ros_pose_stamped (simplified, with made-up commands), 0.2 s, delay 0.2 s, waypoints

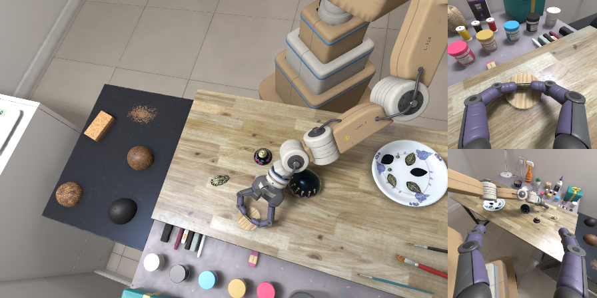R 297 68 361, 24 82 -52, 96 -27 2, 126, tips 0 -74 146, 0 74 147. L 640 472 21, 77 24 -59, 30 -95 0, 20, tips 0 20 130, 0 -16 131. Camera 619 589 839, -2 -38 -92, -87 47 -17
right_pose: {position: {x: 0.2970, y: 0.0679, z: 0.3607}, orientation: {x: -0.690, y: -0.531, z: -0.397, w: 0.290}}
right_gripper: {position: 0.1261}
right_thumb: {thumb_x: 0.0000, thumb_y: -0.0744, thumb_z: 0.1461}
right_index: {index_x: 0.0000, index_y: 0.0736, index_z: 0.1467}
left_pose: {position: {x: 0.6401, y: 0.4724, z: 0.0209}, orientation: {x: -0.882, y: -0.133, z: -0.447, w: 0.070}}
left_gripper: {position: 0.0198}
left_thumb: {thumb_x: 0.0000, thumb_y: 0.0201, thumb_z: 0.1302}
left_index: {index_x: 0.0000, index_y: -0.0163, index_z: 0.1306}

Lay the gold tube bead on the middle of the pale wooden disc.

right_pose: {position: {x: 0.2962, y: 0.0679, z: 0.3607}, orientation: {x: -0.690, y: -0.531, z: -0.397, w: 0.290}}
left_pose: {position: {x: 0.6406, y: 0.4727, z: 0.0113}, orientation: {x: -0.882, y: -0.131, z: -0.448, w: 0.068}}
left_gripper: {position: 0.0164}
left_thumb: {thumb_x: 0.0000, thumb_y: 0.0190, thumb_z: 0.1291}
left_index: {index_x: 0.0000, index_y: -0.0143, index_z: 0.1296}
